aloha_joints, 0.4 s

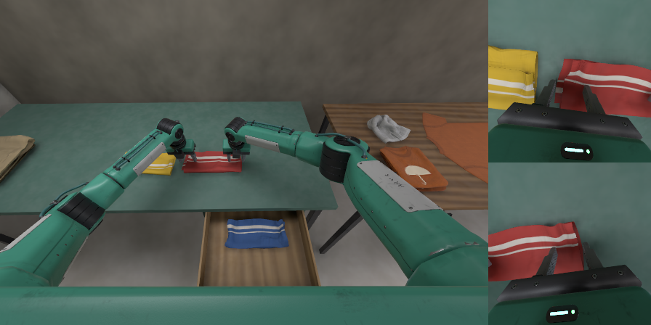R joints 70 2 -93 52 69 -67 55, 715 35 831, 17 4 -98, 1 -100 -4, 52. L joints 46 28 -48 71 47 -81 27, 714 256 831, 18 -5 -98, -2 -100 5, 56. Torso joints 718. Base. Head 0 50. Camera 130 1 1506, 64 0 -77, 0 -100 0
[0.808, 0.488, -0.834, 1.232, 0.818, -1.416, 0.469, 0.51, 1.218, 0.037, -1.630, 0.911, 1.206, -1.163, 0.953, 0.47, 0.718, 0.000, 0.000, 0.000, -0.001, 0.873]

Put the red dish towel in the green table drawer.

[0.799, 0.479, -0.845, 1.201, 0.813, -1.381, 0.462, 0.51, 1.206, 0.022, -1.656, 0.873, 1.218, -1.128, 0.941, 0.47, 0.717, 0.000, 0.000, 0.000, -0.001, 0.875]
